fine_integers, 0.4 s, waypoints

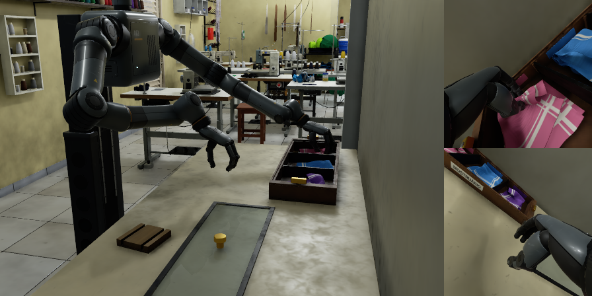R 436 -121 90, 0 0 -100, 100 -2 0, 44, tips 17 16 123, 26 77 124, 6 77 124, -15 78 121. L 745 316 34, 24 -3 -97, -96 17 -24, 10, tips 17 -33 123, 24 -58 125, 6 -62 124, -14 -61 121. Base. Camera 792 -1399 501, -26 93 -26, 96 26 -1
43577,-12098,8968,-22444,-21911,21,4430,1666,1636,12330,2628,7688,12440,560,7744,12447,-1533,7763,12129,74482,31628,3394,-19044,22663,-2665,1037,1666,-3311,12311,2449,-5827,12525,560,-6171,12447,-1379,-6070,12143,0,0,0

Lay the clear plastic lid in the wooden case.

43578,-12091,8976,-22444,-21911,19,4399,1675,1626,12331,2604,7674,12424,560,7710,12432,-1508,7687,12126,74504,31652,3434,-19042,22661,-2673,2228,1666,-2711,12311,2534,-6598,12453,560,-6671,12447,-1479,-6670,12143,-1,0,3
